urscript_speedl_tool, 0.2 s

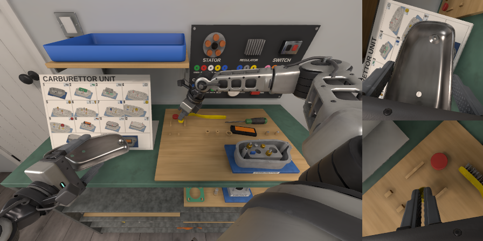R 2 378 479, -39 90 19, 49 3 87, 6. L -258 314 231, 18 20 96, 12 97 -23, 89. Base. Head -33 40. Camera 449, 0 64 77, 100 0 0

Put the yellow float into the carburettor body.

speedl(in_tool([-0.178, -0.002, -0.185, 0.11, 0.07, -0.14]), a=5) # right
rq_move(242) # right
speedl(in_tool([0.000, 0.000, 0.000, 0.00, 0.00, 0.00]), a=5) # left
rq_move(72) # left
set_base([0.000, 0.000, 0.00])
set_head([0.00, 0.00])
